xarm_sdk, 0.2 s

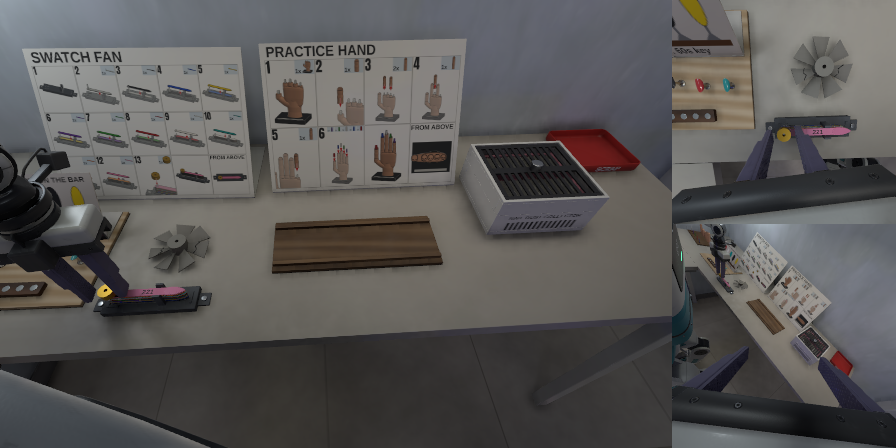R 300 -362 422, 54 55 -64, 83 -47 29, 128. L 291 458 51, 0 0 -100, 46 -89 0, 40. Base. Head 17 49. Camera 145 23 515, 63 19 -75, 29 -96 0
right.set_servo_cartesian([299.9, -362.1, 422.5, 155.2, -45.6, 78.8])
right.set_gripper_position(850)
left.set_servo_cartesian([290.8, 457.9, 50.6, 179.9, -0.1, 27.3])
left.set_gripper_position(265)
base.move(0.0, 0.0, 0.0)
head.move(17.2, 48.6)

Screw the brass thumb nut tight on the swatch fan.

left.set_servo_cartesian([290.8, 457.9, 54.6, 179.9, -0.1, 27.2])
base.move(0.1, 0.0, 0.0)
